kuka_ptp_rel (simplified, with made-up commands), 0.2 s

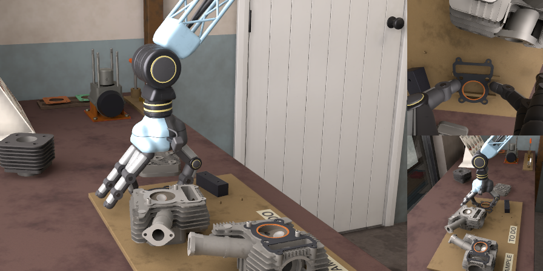R joints 25 57 32 94 -42 43 1, 762 -45 31, -3 -2 -100, 89 45 -4, 60, tips 0 -43 166, 30 125 157, 0 41 168, -30 125 157. Torso joints 549. Camera 621 1205 540, 4 -96 -29, -100 -4 1

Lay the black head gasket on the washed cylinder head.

PTP_REL {A1 -0.16, A2 0.31, A3 -0.24, A4 -0.08, A5 -0.13, A6 -0.29, A7 0.09}
GRIP(50.2)
SET_thumb({thumb_x 0.0, thumb_y 4.6, thumb_z -6.7})
SET_middle({middle_x 0.0, middle_y -4.2, middle_z -6.3})
